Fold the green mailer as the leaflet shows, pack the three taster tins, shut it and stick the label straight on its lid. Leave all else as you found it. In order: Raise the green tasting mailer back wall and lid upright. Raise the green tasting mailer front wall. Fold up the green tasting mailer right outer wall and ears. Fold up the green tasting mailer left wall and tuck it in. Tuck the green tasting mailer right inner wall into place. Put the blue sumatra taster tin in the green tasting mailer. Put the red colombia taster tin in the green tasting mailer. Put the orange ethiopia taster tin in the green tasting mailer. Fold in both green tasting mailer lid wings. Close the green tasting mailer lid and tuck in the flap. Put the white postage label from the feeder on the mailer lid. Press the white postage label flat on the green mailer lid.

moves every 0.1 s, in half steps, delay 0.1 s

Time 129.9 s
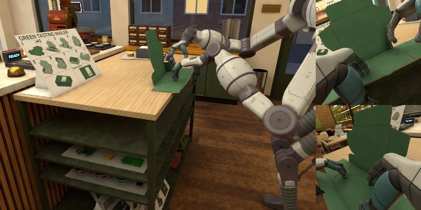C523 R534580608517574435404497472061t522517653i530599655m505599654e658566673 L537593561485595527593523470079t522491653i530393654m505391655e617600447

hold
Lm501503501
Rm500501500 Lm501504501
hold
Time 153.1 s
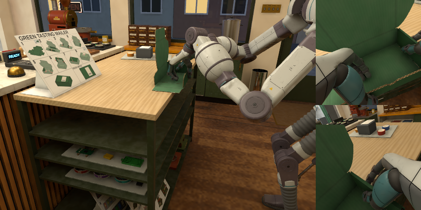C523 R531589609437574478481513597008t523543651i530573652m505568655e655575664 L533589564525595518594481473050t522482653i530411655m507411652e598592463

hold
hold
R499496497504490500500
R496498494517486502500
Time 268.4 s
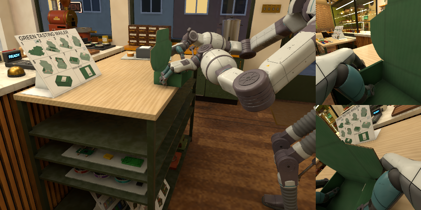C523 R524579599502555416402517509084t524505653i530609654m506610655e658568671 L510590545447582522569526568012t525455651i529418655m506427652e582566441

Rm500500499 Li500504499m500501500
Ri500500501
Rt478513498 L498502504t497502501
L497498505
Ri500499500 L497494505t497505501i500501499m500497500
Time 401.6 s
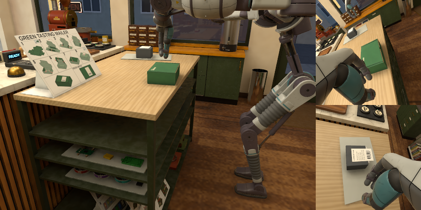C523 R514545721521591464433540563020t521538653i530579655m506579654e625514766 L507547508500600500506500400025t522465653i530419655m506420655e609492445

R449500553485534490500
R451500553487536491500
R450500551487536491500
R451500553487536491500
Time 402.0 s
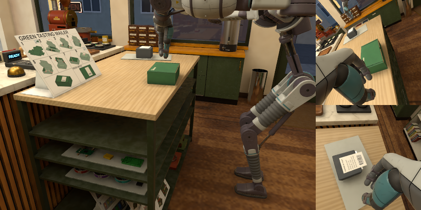C523 R503544731516585449453552572020t521538653i530579655m506579654e617514762 L507547508500600500506500400025t522465653i530419655m506420655e609492445

R451500553487534491500
R451500553487534491500e458484472
R451500553487536491500e455480469
R452500554487536491500e453480465
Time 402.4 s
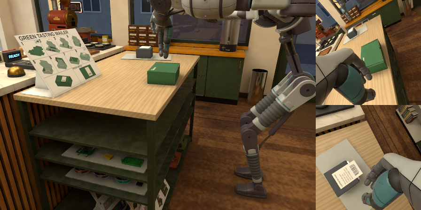C523 R493544741508577437475563574020t521538653i530579655m506579654e608512756 L507547508500600500506500400025t522465653i530419655m506420655e609492445

R454504551487536491500e450482461
R453506548487536491500
R457514541487534491500
R463526528488532492500
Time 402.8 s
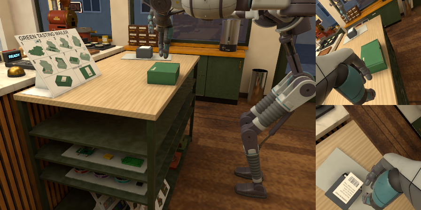C523 R483544751496570428499572570020t521538653i530579655m506579654e598508748 L507547508500600500506500400025t522465653i530419655m506420655e609492445

R471560508494520495500
R477582493
R486564488
R494526495
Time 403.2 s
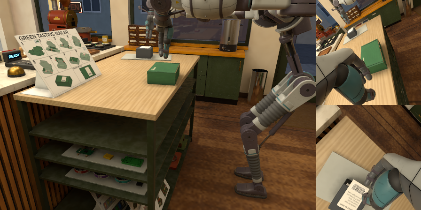C523 R477556752491566426509575566020t521538653i530579655m506579654e590509740 L507547508500600500506500400025t522465653i530419655m506420655e609492445

hold
hold
hold
R494538499
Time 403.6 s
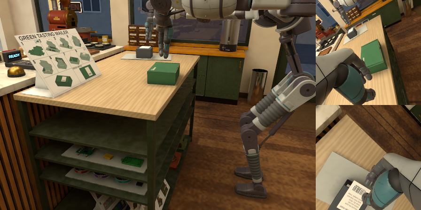C523 R477557752490567426509574566020t521538653i530579655m506579654e589511740 L507547508500600500506500400025t522465653i530419655m506420655e609492445

R489576495
R492588489
R494564486
R496534480e505516503
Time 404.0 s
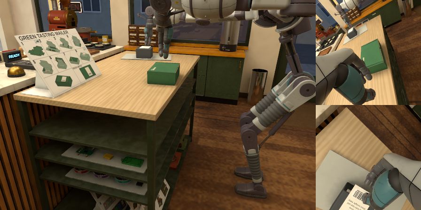C523 R475570751491567426509574566020t521538653i530579655m506579654e588516737 L507547508500600500506500400025t522465653i530419655m506420655e609492445

R497512474
R497498471
R497500471
R496502480
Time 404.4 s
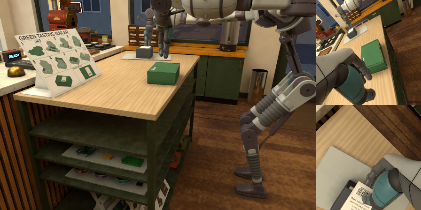C523 R474573746490567427509574567020t521538653i530579655m506579654e589519738 L507547508500600500506500400025t522465653i530419655m506420655e609492445

hold
hold
Rt500501501i500498500m500498500
Rt500504501i500494500m500495500
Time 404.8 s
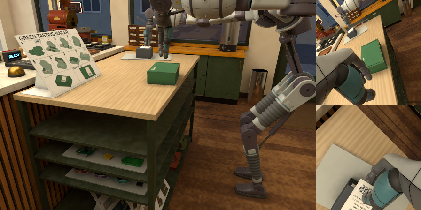C523 R474573744490567427509574567020t521538653i530579655m506579654e590520738 L507547508500600500506500400025t522465653i530419655m506420655e609492445

hold
Rt500506500i500494500m500495500
Rt500506500i500494500m500495500
Rt500506500i500494500m500495500
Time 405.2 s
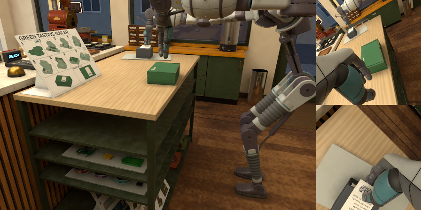C523 R474573744490567426509574566009t522543654i530572655m506573655e590520738 L507547508500600500506500400025t522465653i530419655m506420655e609492445

Rt500506500i500493500m500495500
Rt500506500m500495500
Rt500503499i500497499m500499500
Rt500507497i499495498m500499499
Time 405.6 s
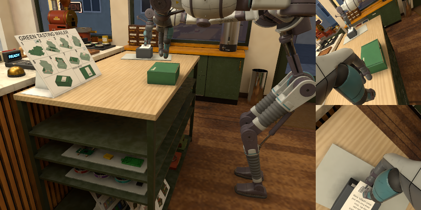C523 R474573744490567426509574566000t522547654i530567656m506567655e590520738 L507547508500600500506500400025t522465653i530419655m506420655e609492445

Rt501511495i499493496m500499498
R500500500t501512495i499492496m500498498
Rt501513496i500491497m500498499
hold
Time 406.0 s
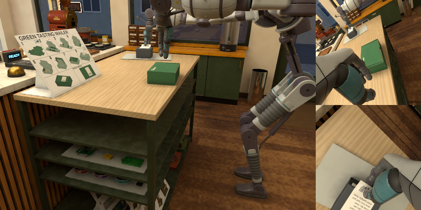C523 R474573744490567426509574566000t521549653i529566654m506567653e590520738 L507547508500600500506500400025t522465653i530419655m506420655e609492445

R500488500
R498466495t501512496m500498499
R499440488
R501422480
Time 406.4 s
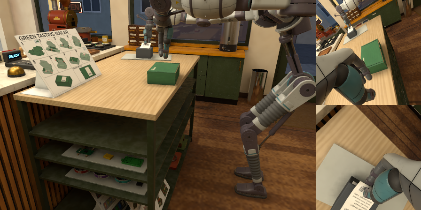C523 R474569743490567426509574566000t522549653i530565655m506567654e590519739 L507547508500600500506500400025t522465653i530419655m506420655e609492445

R506418470504496500500
R508420457509490500500e507468513
R511426447512484499500e504466509
R515430440513482497500
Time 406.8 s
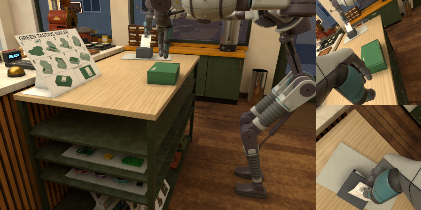C523 R475553736493570429506571570000t521549653i530565655m506567654e591513741 L507547508500600500506500400025t522465653i530419655m506420655e609492445

R512446450510486498500
R506472474505492498500
hold
hold
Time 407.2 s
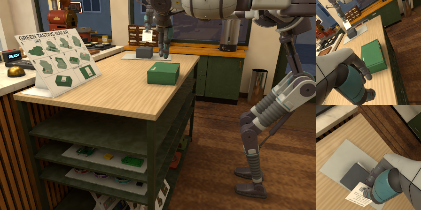C523 R478544729499575434501566575000t521549653i530565655m506567654e591509742 L507547508500600500506500400025t522465653i530419655m506420655e609492445

R500502500
hold
R502498487502490501500
R506496470504476504500
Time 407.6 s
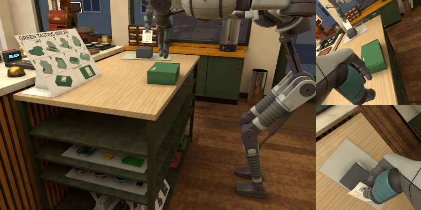C523 R478544729499574433500567574000t521549653i530565655m506567654e591509742 L507547508500600500506500400025t522465653i530419655m506420655e609492445

R510496449506460505500
R515496438508448506500
R515494429510442507500
R516494428511440510500e503498504
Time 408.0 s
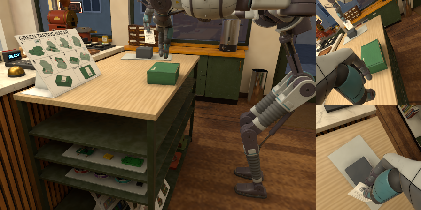C523 R481544718516578439475562574000t521549653i530565655m506567654e591509742 L507547508500600500506500400025t522465653i530419655m506420655e609492445

R517494426509440509500e502498501
R518492429509442509500e500496500
R519492427509442509500
R520494425509440509500
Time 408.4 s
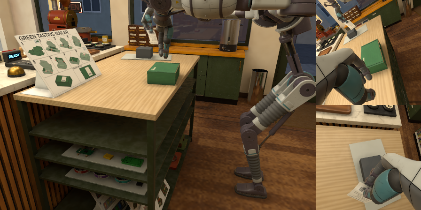C523 R485543704533584456443555561000t521549653i530565655m506567654e591509742 L507547508500600500506500400025t522465653i530419655m506420655e609492445

R519494422509438509500
R518494424510440507500
R520494425510440507500
R521496428508442506500e491494491
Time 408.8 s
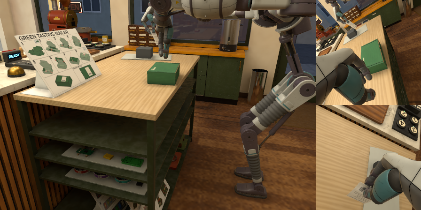C523 R490542690542588479419547534000t521549653i530565655m506567654e590509740 L507547508500600500506500400025t522465653i530419655m506420655e609492445

R521498428506440505500
R521498428505440503500
R521502428504438500500
R520502429504440497500
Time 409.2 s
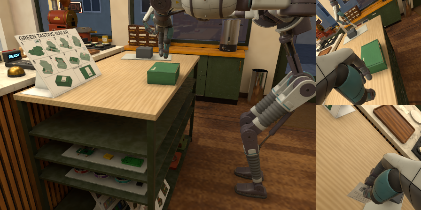C523 R494541676543590502410543499000t521549653i530565655m506567654e587509737 L507547508500600500506500400025t522465653i530419655m506420655e609492445

R519504431503440495500
R519502431503440495500e474496467
R521504432503440495500e476494468
R521502432503440495500e475496465
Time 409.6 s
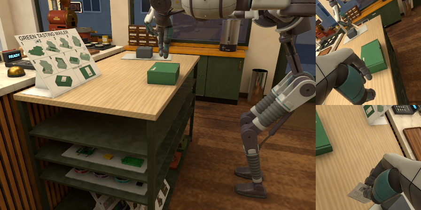C523 R498542663540589523419546463000t521549653i530565655m506567654e582509731 L507547508500600500506500400025t522465653i530419655m506420655e609492445

R523506433503440495500e473500464
R521504432503440495500
R521504432503440495500
R521502432503440495500
